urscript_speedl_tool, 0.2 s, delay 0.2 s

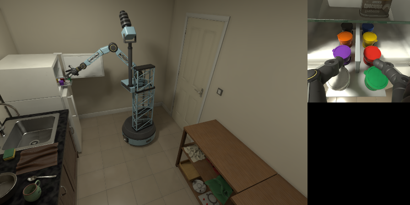R -1107 851 1864, -81 52 -27, -32 0 95, 68, tips 0 -47 176, 30 124 157, 0 45 178, -30 125 157. Base. Camera 1261, 4 53 85, 100 -7 0

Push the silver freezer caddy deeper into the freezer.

speedl(in_tool([-0.164, 0.003, -0.076, 0.05, -0.36, -0.04]), a=5)
rq_move(137)
set_thumb([0.000, 0.000, 0.000])
set_index([0.000, 0.000, 0.000])
set_middle([0.000, 0.000, 0.000])
set_ring([0.000, 0.000, 0.000])
set_base([0.000, 0.000, 0.00])
